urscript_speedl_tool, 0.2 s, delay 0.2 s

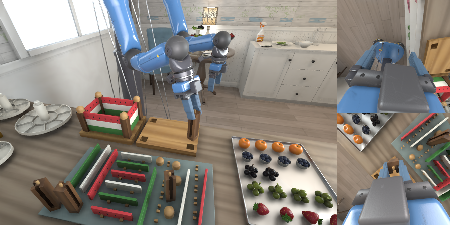R 88 329 467, 28 92 -27, -68 0 -73, 29. L 240 374 790, 0 100 0, -55 0 -83, 94. Base. Camera 539, 0 57 82, 100 1 0

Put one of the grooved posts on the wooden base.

speedl(in_tool([-0.013, -0.009, 0.013, -0.27, 0.00, 0.65]), a=5) # right
rq_move(255) # right
speedl(in_tool([0.000, 0.000, 0.000, 0.00, 0.00, 0.00]), a=5) # left
rq_move(0) # left
set_base([0.000, 0.000, 0.00])
